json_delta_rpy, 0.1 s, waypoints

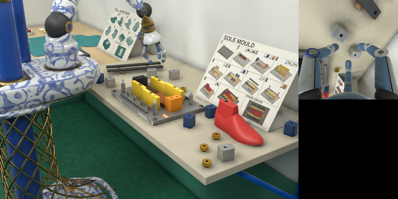R 547 13 921, 24 -7 -97, 93 -28 25, 54, tips 0 -35 146, 30 17 147, -30 18 147. Base. Camera -428 -1516 1487, 47 79 -40, 85 -52 -1

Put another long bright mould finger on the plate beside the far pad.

{"arm": {"position": {"x": 10.0, "y": -14.4, "z": 4.0}, "rotation": {"roll": -0.1, "pitch": -0.2, "yaw": -1.9}, "thumb": {"thumb_x": 0.0, "thumb_y": -0.1, "thumb_z": 0.0}, "index": {"index_x": 0.2, "index_y": 0.0, "index_z": 0.0}, "middle": {"middle_x": -0.1, "middle_y": 0.2, "middle_z": 0.0}}, "base": {"forward": 0.2, "left": 0.6, "turn_left": 0.0}}
